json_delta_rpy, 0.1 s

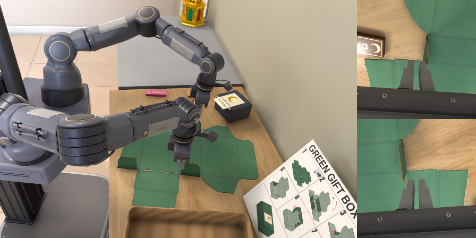R 543 -143 91, 4 3 -100, 0 -100 -3, 7. L 588 131 88, -13 -2 -99, 0 -100 2, 9. Base. Camera 507 -794 842, 1 76 -65, 99 6 9

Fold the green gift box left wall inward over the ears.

{"right": {"position": {"x": -14.1, "y": 1.5, "z": 1.5}, "rotation": {"roll": -0.7, "pitch": -1.6, "yaw": 0.1}, "grip": 0.31}, "left": {"position": {"x": 3.8, "y": -5.4, "z": 0.1}, "rotation": {"roll": -0.1, "pitch": 3.5, "yaw": -0.2}, "grip": 0.31}}
